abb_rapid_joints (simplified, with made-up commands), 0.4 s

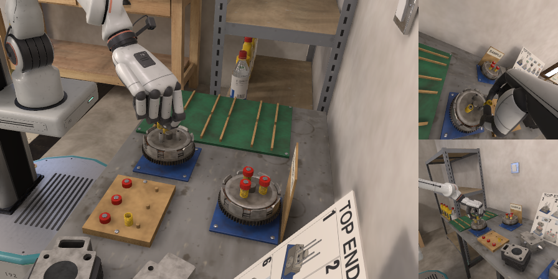R joints 34 6 105 -6 33 -13, 589 -329 912, 6 -4 -100, 85 -53 7, 3, tips 25 48 154, 26 81 157, 9 64 89, -14 61 79, -31 60 72. Torso joints 335. Camera 804 -1033 1374, -12 82 -56, 98 17 5
MoveAbsJ [34.3,5.8,105.1,-5.5,32.7,-12.8], v10, fine, tool0;
g_MoveTo 3.2;
Set_thumb [24.6,47.9,154.2];
Set_index [26.2,80.9,156.6];
Set_middle [9.4,64.0,89.2];
Set_ring [-14.2,60.5,79.3];
Set_little [-31.4,59.7,72.3];
Set_torso [335.3];

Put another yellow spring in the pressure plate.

MoveAbsJ [34.4,6.1,105.0,-5.1,32.8,-13.3], v10, fine, tool0;
g_MoveTo 0.0;
Set_thumb [25.4,52.2,152.4];
Set_index [26.9,76.6,154.7];
Set_middle [9.4,64.1,89.2];
Set_ring [-14.3,60.9,78.8];
Set_little [-30.9,59.7,72.3];
